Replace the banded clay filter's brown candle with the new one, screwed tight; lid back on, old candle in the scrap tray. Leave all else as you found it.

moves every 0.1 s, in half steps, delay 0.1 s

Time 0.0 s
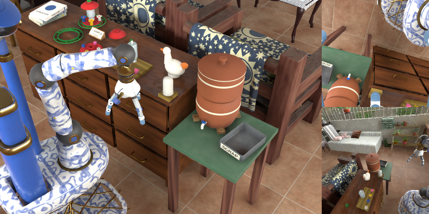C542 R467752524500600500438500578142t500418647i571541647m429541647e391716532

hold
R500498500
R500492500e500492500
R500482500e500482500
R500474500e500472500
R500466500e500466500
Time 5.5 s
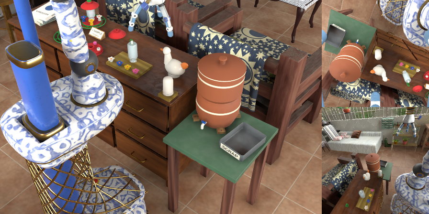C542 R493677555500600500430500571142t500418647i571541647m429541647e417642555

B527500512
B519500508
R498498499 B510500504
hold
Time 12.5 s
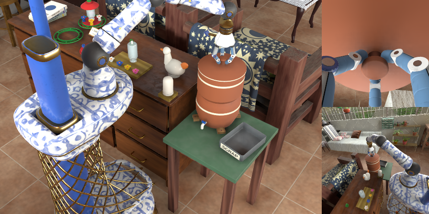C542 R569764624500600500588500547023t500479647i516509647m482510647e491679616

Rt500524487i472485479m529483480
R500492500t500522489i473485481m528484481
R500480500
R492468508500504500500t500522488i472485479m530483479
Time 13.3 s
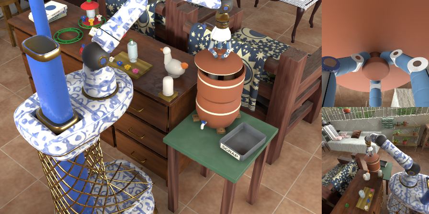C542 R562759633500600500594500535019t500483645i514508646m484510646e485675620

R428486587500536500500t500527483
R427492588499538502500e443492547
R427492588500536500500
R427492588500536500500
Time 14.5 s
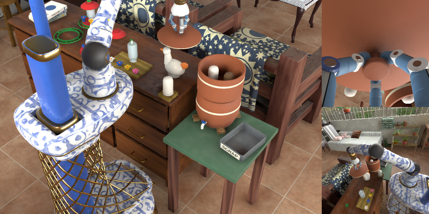C542 R517758688500600499591500458019t500483645i514508646m484510646e452677643

R428490587502536501500
R429496583502536501500
R429506583502536501500
R443532567502536501500
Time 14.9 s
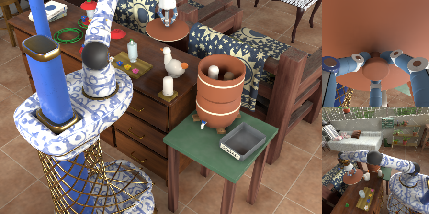C542 R502759706500600500577500436019t500483645i515508646m484510646e446684649

R466566540500536500500
R487594516500538500500
R498606504503538499500e491554527
R501602498503536499500e492554523
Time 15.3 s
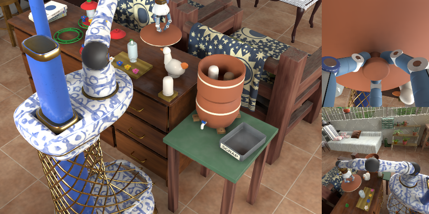C542 R497778712500600500557500418019t500483645i515508646m484510646e444695654

R501594494501532498500
R502580494500526500500i463482469m537479467
R502560496502516501500
R501540498502508501500
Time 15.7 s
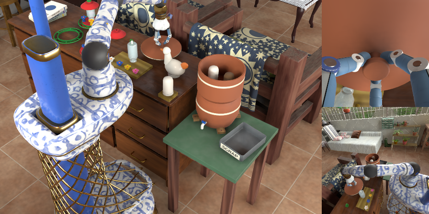C542 R498797712500600500541500409019t500483645i514509646m484510646e445705658

R499524497
R499516497
R501514498
R501508498
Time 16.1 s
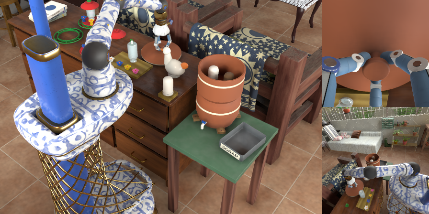C542 R497803712500600500540500408019t500483645i514509646m484510646e446708658

hold
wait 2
R500496500
R500500500
hold
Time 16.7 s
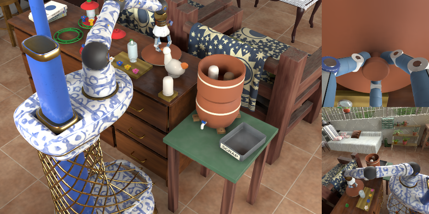C542 R497804712500600499540499408019t500483645i514509646m484510646e446709658

hold
R499502497502502501500t500514493i479490487m522488487
R499500497503504499500t500501500i499500500m501500500
R501498498t500499500i500501500m499500500
R500500500502502501500t500499500i501501500m499501500
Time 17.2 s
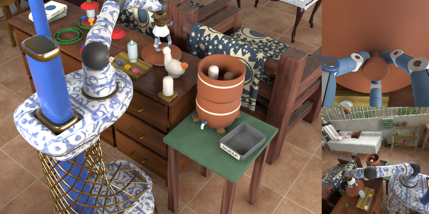C542 R497803711501600500538499408022t500481646i516509646m483511646e445709658

R500500500502502501500t500499499m499501500
R500498500500504500500t500498499i501501499m499501499
R500498500500504500500t500491500i509506500m492504500
R500498500t500484501i516509500m488506500
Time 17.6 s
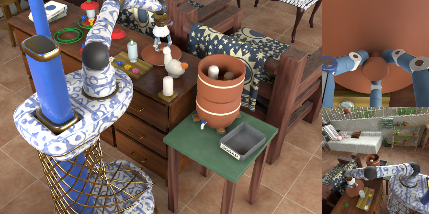C542 R497803711500600500536500407027t500479645i517510646m481512646e445709658

R500498500500502500500t500488501i512507501
R500496500500504500500
R500488500
R500476500500504500500
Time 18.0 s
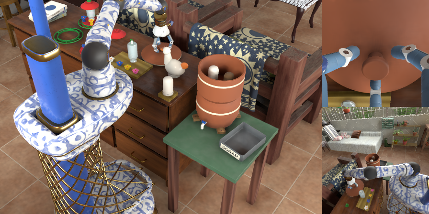C542 R497803711500600500534500406054t500465646i530518647m470517646e445708658

R500456500500504500500
R500438500500508500500
R500418500500516500500
R501404498500524500500
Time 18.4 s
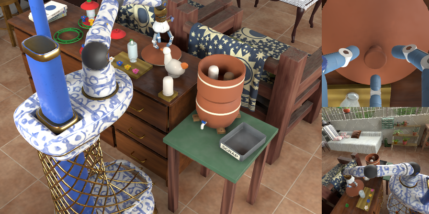C542 R497793711500600500530500405054t500465646i530518647m470518646e444701657

R506396492500530500500
R514396482500534500500e489456484
R531408463499536497500e496458483
R548426444499536497500e504458480
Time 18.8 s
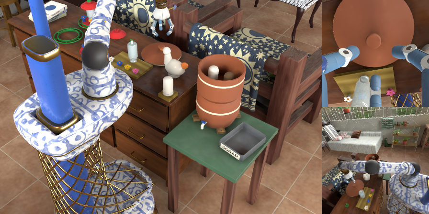C542 R499774710501600501511501401054t500465646i530518647m470518646e442693654

R562452427500536500500e515464480
R568476418500536500500
R571494417498534499500
R571500415499534497500
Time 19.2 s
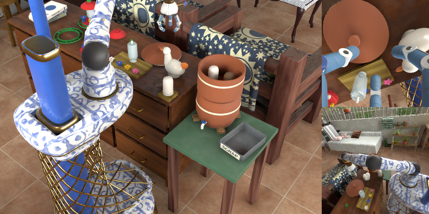C542 R512763694502600501482501402054t500465646i530518647m470518646e446685649

R571502415501536498500
R571500415501536498500
R572502413499536497500
R571504415499534497500e541506491
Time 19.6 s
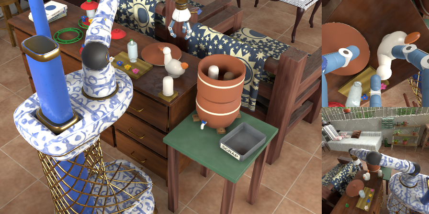C542 R527764676503600501458502409054t500465646i530518647m470518646e453683646

R569504414498534499500e545510491
R571502415498536499500e551512487
R572502413501536498500e553510484
R572502413501536498500
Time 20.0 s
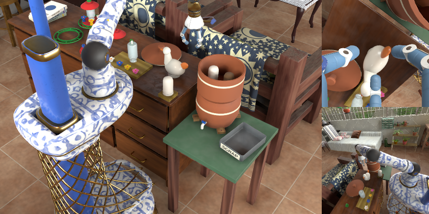C542 R542765659503600499436501423054t500465646i531518647m470518646e464685644

R571502415501536498500
R571502415499534497500
R571502415499534497500
R569504416501534498500
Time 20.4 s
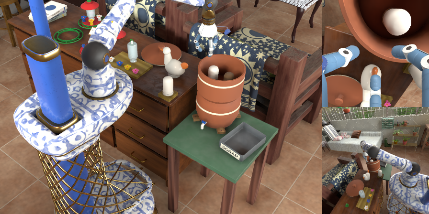C542 R557765641504600498419502442054t500465646i531518647m470518646e477688638

R568504418501534498500e561528465
R564506421501534498500
R557510433499528497500
R545512445501522498500
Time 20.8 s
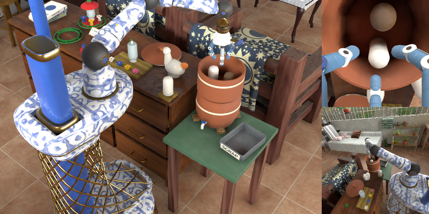C542 R571766624504600498407503463054t500465646i531518647m470518646e490694630

R532512461501516498500
R519508476501512498500
R509504489
hold
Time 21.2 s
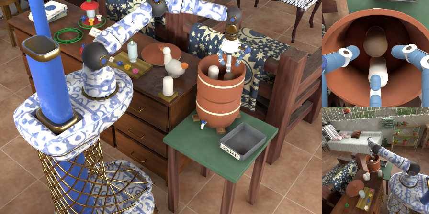C542 R577768617504600498404504474054t500465646i531518647m470518646e494696626

R500500500
hold
R500500500
R500508500
R500520500
R501534498499500502500
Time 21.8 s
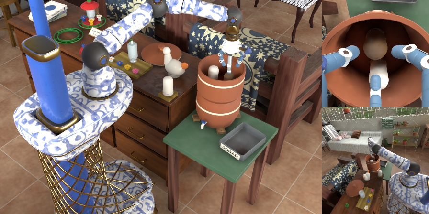C542 R577769617505600498404504474054t500465646i531518647m470518646e494697626

R501542498
R500542500
R500538500
R500532500
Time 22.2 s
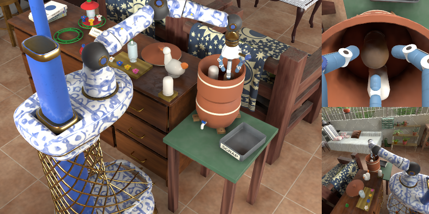C542 R577778617504600497404503474054t500465646i531518647m470518646e496701627

R500526500
R500514500
hold
hold
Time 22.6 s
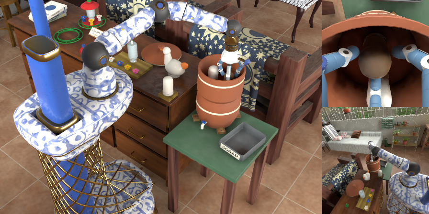C542 R577782617504600497404503474054t500465646i531518647m470518646e496703627

R501500498t500502500i497498499m501499500
R501502498500498500500t500504500i495497499m503498500
R500502500500496500500t500504500i496497500
R500500500500494500500t500504500i497498500m503498500
R500500500498482499500t500499500i497498500m499501500e498504506
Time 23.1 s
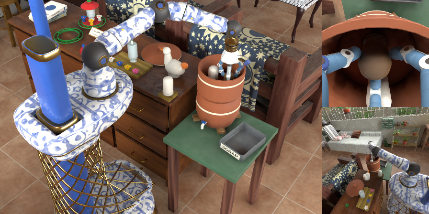C542 R578783617504600497404503472048t500468647i527515646m472517646e496703627

R500500500497464501500t500506498i493496498m507496498
R498500499497432503500t500519493i478487490m524487490
R500498500497402503500t500530486i467480478m536480479
R500498500496388505500t500533483i465475474m539481475
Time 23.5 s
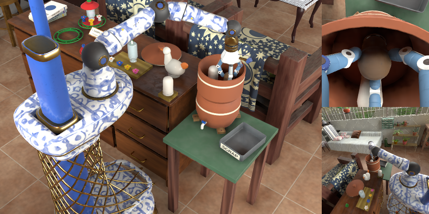C542 R578783617504600497420501440044t500469646i522517646m471513646e497702626

R497498501496384505500i468474475m540483475e502486490
R498498499494384504500
R498498499494384504500t500531485
R499498497494384504500
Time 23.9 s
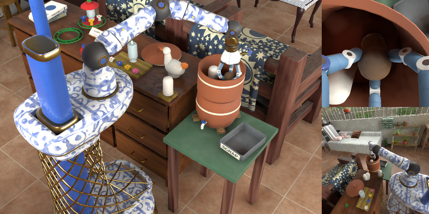C542 R578783617504600497489498401042t500471645i523516646m474515646e497698623

R499498497494384504500i466474474
R499498497494384504500
R499498497494386504500e503490488
R499498497492386503500
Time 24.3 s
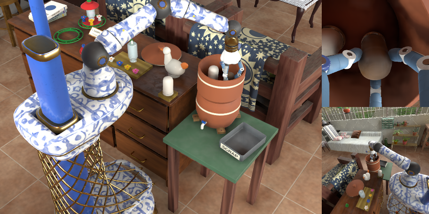C542 R578783617504600498566496425042t500471645i524515646m475515646e498695620

R499498497492386503500
R500498496492384503500
R500498496492386503500
R499498497493386501500
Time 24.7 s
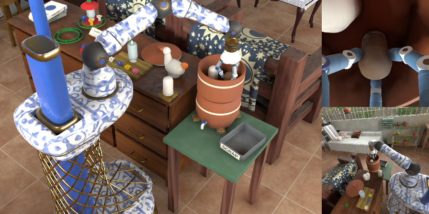C542 R577783617503600499599496487042t500471645i525515646m475516646e499693617

R499500497493386501500
R499500497493384501500e501492487
R499500497493384501500
R499500497493386501500
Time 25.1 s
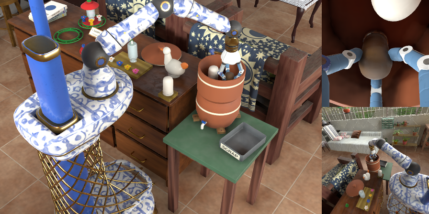C542 R577783617503600499569499572042t500471645i525515645m475516646e501690611

R499500497493386501500
R500500496493386501500t500530485m536478475
R499500497494386499500
R499500497494386499500
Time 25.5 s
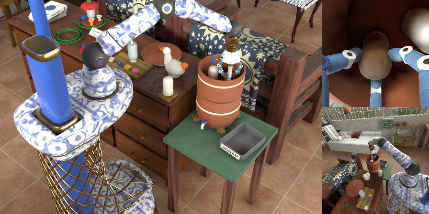C542 R577782617502600498495502600042t500471645i524515645m475516646e502688606

R500500496496386500500e504492485
R502500496495386502500i467474476
R501500498495386502500
R499500497496384500500
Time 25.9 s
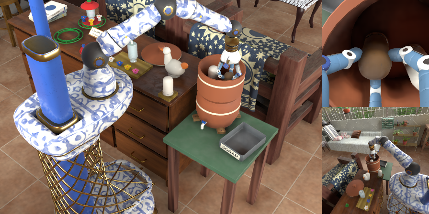C542 R577782617503600498423504564042t500470646i524515645m475515646e503688602

R499500497496390500500
R502500496496414500500
R501500498497444501500
R501500498498472499500
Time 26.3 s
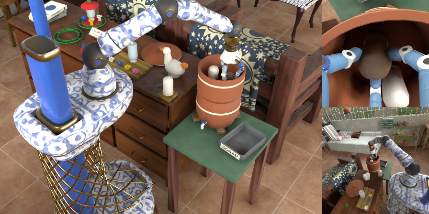C542 R577782617503600497400503505042t500470646i525514645m475515645e504687599

hold
hold
Rt500524490i472481484m528483484
R501500498500504500500t500509497i490492496m510494496
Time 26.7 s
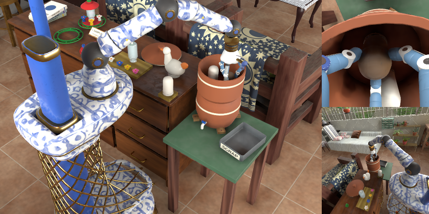C542 R577782617504600497400503492042t500470646i525514645m475515645e504687598

Rt500499500i500500501m500500501
R501500498500508500500t500499500i501500500m499500500
R501494498501520498500t500499500i501500500m499500500
R501488498501538498500t500498499i501501499m499500499
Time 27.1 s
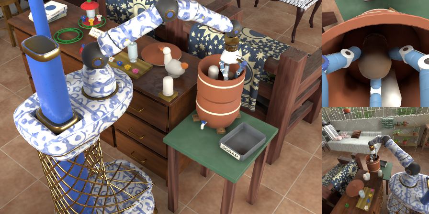C542 R577782617504600497400503499048t500467646i527515646m473517646e504686598

R500486500503570497500i501501499
R500490500503598497500t500499500i501501500m500499499
R500494500503612497500
R500496500503614497500
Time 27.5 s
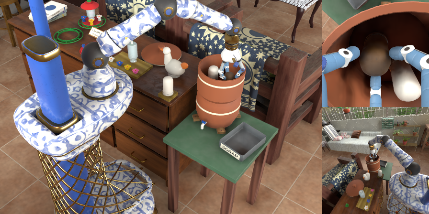C542 R577780617504600497413505548050t500466646i528516645m472517645e503686600

R500498500504616495500i501501500m499500500
R500498500504614495500i502501501m498501501
R500500500505614498500t500499501
R500500500505614498500i502501501
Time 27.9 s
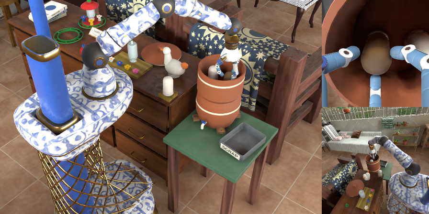C542 R577779617504600497487503599052t500466646i530517646m471517646e501686606

R500500500503614497500i501501500
R500500500504614495500m499500500
R500500500504614495500e493510527
R500500500504614495500
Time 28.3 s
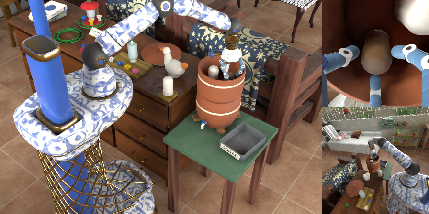C542 R577780617504600497564500577054t500465647i530518646m470517646e500688611

R500500500503614497500
R500500500505614498500
R500500500506614496500
R501500498504616495500
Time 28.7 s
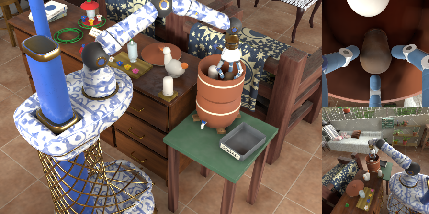C542 R578780617504600497600497506054t500465647i530518646m470517646e499690615

R500500500504616495500e493516525
R500500500504614495500
R500500500506614496500
R500500500506614496500
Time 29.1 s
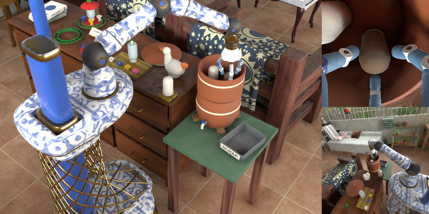C542 R578780617504600497571495430054t500465647i530518646m470517646e498693619

R500500500504614495500
R498500499503614497500
R500500500505614498500e497522518
R500500500506614496500
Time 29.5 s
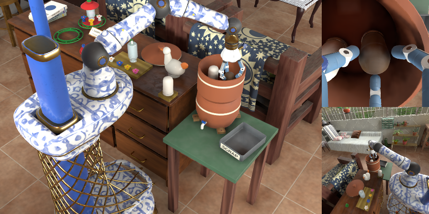C542 R577780617504600497498497400054t500465647i530517646m470517646e497697622

R500502500504614495500
R500504500504616495500
R500504500503616497500
R500506500503610497500
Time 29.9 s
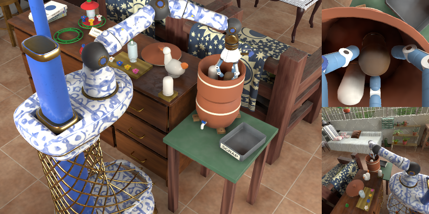C542 R578780617504600497425501434054t500465647i530518646m470517646e496700625

R500512500503584497500
R500518500503556497500
R500514500501528498500e501516507
hold
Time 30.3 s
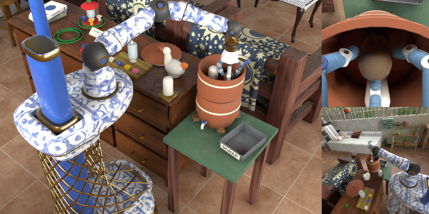C542 R578783617504600497404503473054t500465647i530518646m470517646e496703627

hold
hold
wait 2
R498498499t500506499i496498500m504498500
R498496499500498500500t500506499
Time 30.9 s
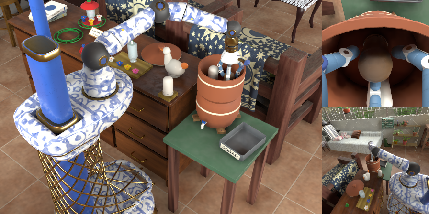C542 R577783617504600497404503474052t500466647i530517646m470517646e496703627

R498496499500496500500t500505500i496498500
R501498498500494500500t500499500i496498500m499500500
R501498498499482502500i496498500
R500498500499464502500t500507498i494496498m508496498
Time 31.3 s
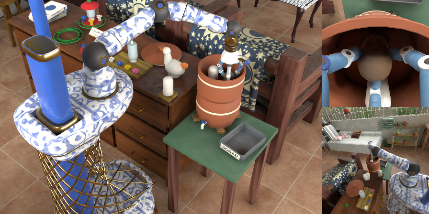C542 R577783617504600497406503467048t500467647i526516647m471516647e496703627

R500498500497432501500t500521492i479487489m524487489
R499500502497402503500t500531485i466479477m536480478
R498498499496388505500t500533483i463477473m538478474e502488490
R498498499496386505500m537478476
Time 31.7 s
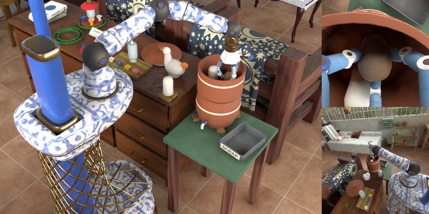C542 R578783617504600497442500419043t500471646i524515646m474515645e497700625

R498498499494386504500
R498498499494384504500t500531484
R497498497494384504500m537478475
R497498497494384504500
